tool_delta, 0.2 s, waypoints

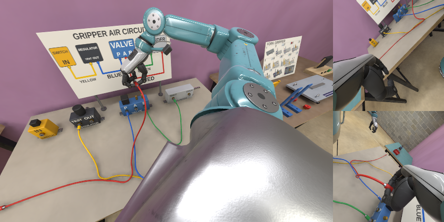R -122 277 377, 0 100 0, -88 0 -48, 1, tips 17 36 105, 18 58 107, 7 45 62. L -430 429 -252, 0 100 0, 27 0 -96, 9, tips 18 -30 106, 18 -65 107, 7 -43 74. Base. Head -59 49. Camera 1408, 0 75 66, 100 0 0

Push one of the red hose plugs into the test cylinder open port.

R500502501500500500499t502517490i503484491m500500500 L499500500500501500501t500500500i501501500m500500500 B494492496 E502500
